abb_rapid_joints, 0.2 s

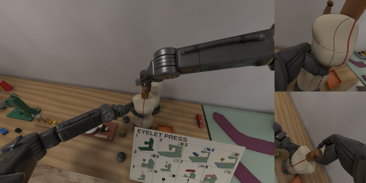R joints 120 26 -114 117 71 -55 76, 484 -1 367, 2 -1 -100, 91 41 2, 14, tips 7 19 105, 18 55 106, 5 38 59, -9 35 52, -18 34 46. L joints 33 41 -62 103 67 -19 52, 482 0 184, -15 -87 -47, -99 17 0, 58, tips 12 -7 105, 18 -81 107, 3 -74 106, -11 -76 103, -23 -76 91. Torso joints 808. Base. Camera 134 7 709, 69 5 -73, 8 -100 0
T_ROB_R: MoveAbsJ [119.8,26.3,-113.8,116.8,70.8,-55.4,75.8], vmax, fine, tool0;
T_ROB_R: g_MoveTo 14.2;
T_ROB_R: Set_thumb [7.1,19.3,104.6];
T_ROB_R: Set_index [18.4,54.6,105.9];
T_ROB_R: Set_middle [5.3,37.6,58.6];
T_ROB_R: Set_ring [-8.6,35.1,51.8];
T_ROB_R: Set_little [-18.4,34.1,46.5];
T_ROB_L: MoveAbsJ [33.2,40.7,-61.5,102.7,66.8,-18.6,52.1], vmax, fine, tool0;
T_ROB_L: g_MoveTo 57.9;
T_ROB_L: Set_thumb [12.4,-6.8,104.7];
T_ROB_L: Set_index [17.8,-81.1,106.7];
T_ROB_L: Set_middle [3.1,-73.7,105.9];
T_ROB_L: Set_ring [-11.2,-75.9,102.6];
T_ROB_L: Set_little [-23.1,-76.2,90.9];
Set_torso [808.4];
Set_base [0.0,0.0,0.0];

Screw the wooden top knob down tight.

T_ROB_R: g_MoveTo 0.0;
T_ROB_R: Set_thumb [16.4,32.2,101.6];
T_ROB_R: Set_index [14.6,43.0,101.9];
T_ROB_R: Set_middle [5.3,37.5,57.9];
T_ROB_R: Set_ring [-8.7,35.1,51.5];
T_ROB_R: Set_little [-17.6,34.0,45.9];
T_ROB_L: MoveAbsJ [33.2,40.6,-61.4,102.7,66.4,-18.9,52.4], vmax, fine, tool0;
T_ROB_L: g_MoveTo 42.7;
T_ROB_L: Set_thumb [13.5,-34.8,99.7];
T_ROB_L: Set_index [18.9,-77.2,107.9];
T_ROB_L: Set_middle [3.0,-64.5,104.9];
T_ROB_L: Set_ring [-11.3,-71.7,102.8];
T_ROB_L: Set_little [-23.1,-76.3,90.9];
Set_base [-0.1,0.1,0.0];
